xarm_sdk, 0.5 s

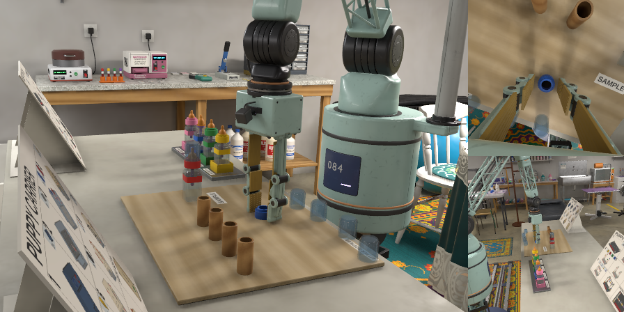R 587 133 36, 0 0 -100, -8 -100 0, 54. Base. Camera 1316 834 418, -65 -71 -26, -75 67 3
arm.set_servo_cartesian([587.5, 132.8, 36.3, -180.0, 0.2, -4.4])
arm.set_gripper_position(259)
base.move(0.0, 0.0, 0.0)

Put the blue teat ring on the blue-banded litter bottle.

arm.set_servo_cartesian([587.2, 132.6, 36.3, -179.9, 0.1, -4.4])
arm.set_gripper_position(167)
base.move(0.0, -0.1, 0.0)
